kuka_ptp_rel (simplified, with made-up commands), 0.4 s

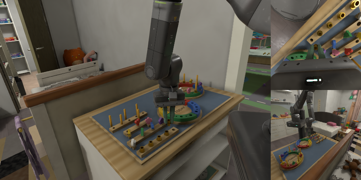R joints -63 59 107 1 13 41, 292 308 60, 0 1 -100, -36 93 1, 14. Torso joints 421. Base. Camera -276 232 439, 87 32 -39, 31 -95 -9

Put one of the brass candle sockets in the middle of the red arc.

PTP_REL {A1 6.86, A2 -4.08, A3 -4.39, A4 -0.13, A5 8.52, A6 -6.70}
GRIP(0.0)
